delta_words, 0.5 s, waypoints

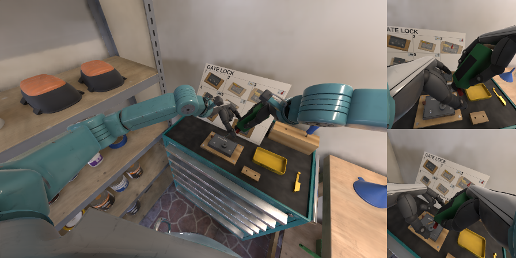R 193 316 339, -42 88 21, 46 1 89, 36, tips 15 20 124, 24 72 126, 6 72 126. L 158 348 351, 65 68 -33, -42 -3 -91, 58, tips 15 2 125, 15 -96 125, 6 -44 75. Base. Camera 543, 0 73 69, 100 0 0

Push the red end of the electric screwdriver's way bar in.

R up 1 close 15t502527493i498486497m500486496 L right 19 down 9 away 21 tipaway 0 open 1t499500500i500500500m500500500 B500500500
